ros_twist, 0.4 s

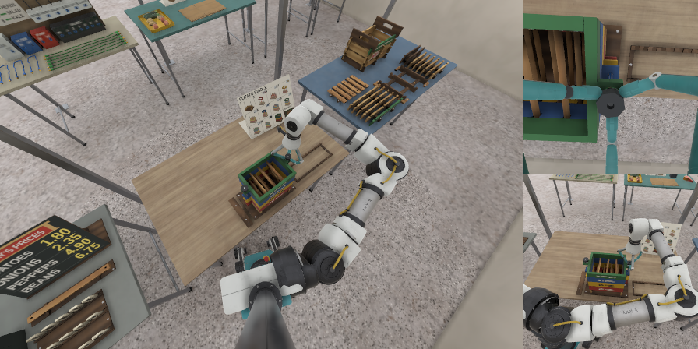R 519 -275 255, 0 0 -100, -7 -100 0, 26, tips 0 -18 166, 17 8 166, -17 12 167. Base. Camera 99 -26 1052, 42 -11 -90, -26 -97 0

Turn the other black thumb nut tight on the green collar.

twist: {linear: {x: 0.000, y: -0.002, z: 0.000}, angular: {x: 0.01, y: 0.02, z: -2.22}}
gripper: {position: 0.011}
thumb: {thumb_x: 0.000, thumb_y: 0.000, thumb_z: 0.000}
index: {index_x: -0.003, index_y: 0.003, index_z: 0.000}
middle: {middle_x: 0.000, middle_y: 0.000, middle_z: 0.000}
cmd_vel: {linear: {x: 0.000, y: 0.000}, angular: {z: 0.000}}
